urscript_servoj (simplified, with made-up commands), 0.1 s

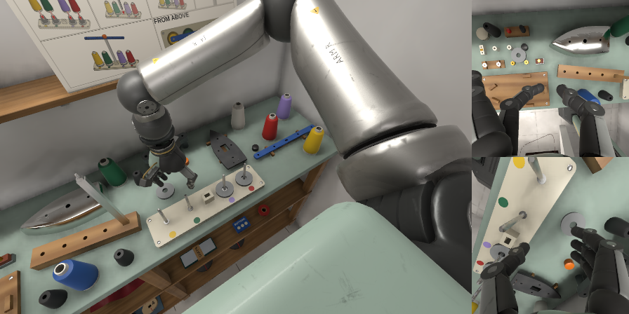R joints 109 19 -117 106 -65 11 136, 493 -74 83, 1 -1 -100, 78 63 1, 68, tips 0 -44 145, 23 41 147, 0 42 147, -23 42 146. L joints 142 69 -131 124 -75 7 -137, 490 360 213, 30 -4 -95, -14 -99 0, 20, tips 0 19 145, 23 -102 129, 0 -18 147, -23 -102 129. Torso joints 690. Base. Camera 119 -39 610, 53 -34 -78, -54 -84 0
right: servoj([1.9077, 0.3282, -2.0500, 1.8454, -1.1386, 0.1938, 2.3752])
right: rq_move(117)
right: set_thumb([0.000, -0.044, 0.145])
right: set_index([0.023, 0.041, 0.147])
right: set_middle([0.000, 0.042, 0.147])
right: set_ring([-0.023, 0.042, 0.146])
left: servoj([2.4826, 1.2083, -2.2913, 2.1558, -1.3079, 0.1147, -2.3876])
left: rq_move(215)
left: set_thumb([0.000, 0.019, 0.145])
left: set_index([0.023, -0.102, 0.129])
left: set_middle([0.000, -0.018, 0.147])
left: set_ring([-0.023, -0.102, 0.129])
set_torso([0.690])
set_base([0.000, 0.000, 0.0000])

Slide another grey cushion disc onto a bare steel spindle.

right: servoj([1.8523, 0.2212, -2.0692, 1.6747, -1.1074, 0.2119, 2.2307])
left: set_middle([0.000, -0.018, 0.146])
left: set_ring([-0.023, -0.102, 0.130])
set_base([0.000, 0.000, 0.0003])
